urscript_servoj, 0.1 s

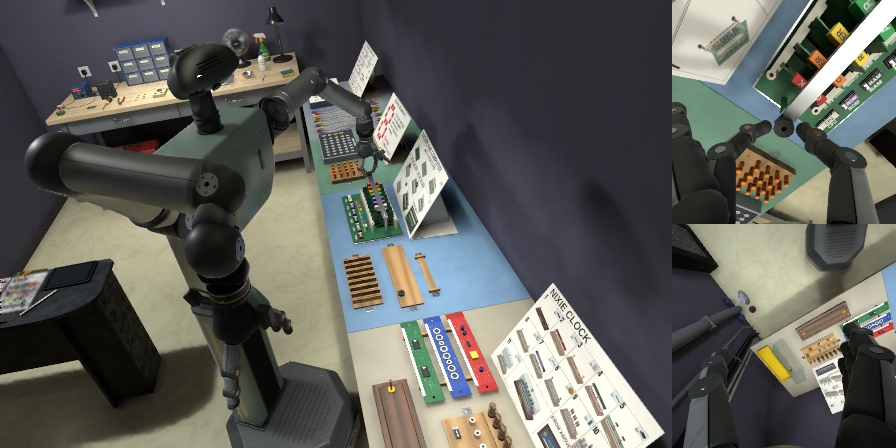R joints -7 139 1 93 -77 48 13, 429 -522 585, 0 0 -100, 0 100 0, 126, tips 0 -75 145, 23 74 147, 0 74 147, -23 74 147. L joints 35 93 -94 60 -36 27 133, 182 798 129, 1 0 -100, -47 -88 0, 28, tips 0 23 145, 23 -102 129, 0 -22 147, -23 -100 131. Torso joints 935. Base. Camera 789 -895 1188, -35 73 -59, 93 34 -13
servoj([-0.1182, 2.4320, 0.0205, 1.6295, -1.3456, 0.8432, 0.2241]) # right
rq_move(0) # right
set_thumb([0.000, -0.075, 0.145]) # right
set_index([0.023, 0.074, 0.147]) # right
set_middle([0.000, 0.074, 0.147]) # right
set_ring([-0.023, 0.074, 0.147]) # right
servoj([0.6194, 1.6244, -1.6384, 1.0514, -0.6234, 0.4788, 2.3215]) # left
rq_move(199) # left
set_thumb([0.000, 0.023, 0.145]) # left
set_index([0.023, -0.102, 0.129]) # left
set_middle([0.000, -0.022, 0.147]) # left
set_ring([-0.023, -0.100, 0.131]) # left
set_torso([0.935])
set_base([0.000, 0.000, 0.0000])

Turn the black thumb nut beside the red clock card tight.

servoj([0.6291, 1.6241, -1.6491, 1.0505, -0.6239, 0.4782, 2.6434]) # left
rq_move(217) # left
set_thumb([0.000, 0.019, 0.145]) # left
set_index([0.023, -0.103, 0.129]) # left
set_middle([0.000, -0.018, 0.147]) # left
set_ring([-0.023, -0.102, 0.129]) # left
set_base([0.000, 0.000, 0.0004])
